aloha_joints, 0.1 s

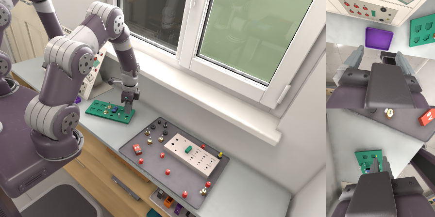R joints -13 32 24 97 1 26 72, 443 -100 837, 0 1 -100, -86 -50 -1, 14. L joints 11 21 22 122 0 15 -11, 352 243 861, 0 0 -100, -1 -100 0, 94. Torso joints 671. Base. Camera -137 -637 1507, 67 40 -63, 60 -79 13
[0.184, 0.360, 0.378, 2.131, 0.002, 0.267, -0.195, 1.00, -0.224, 0.567, 0.416, 1.689, 0.011, 0.463, 1.257, 0.15, 0.671, 0.000, 0.000, 0.000]

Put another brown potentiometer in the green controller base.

[0.183, 0.360, 0.379, 2.131, -0.002, 0.266, -0.190, 1.00, -0.048, 0.532, 0.444, 1.740, 0.001, 0.426, 1.125, 0.15, 0.671, 0.000, 0.000, 0.000]
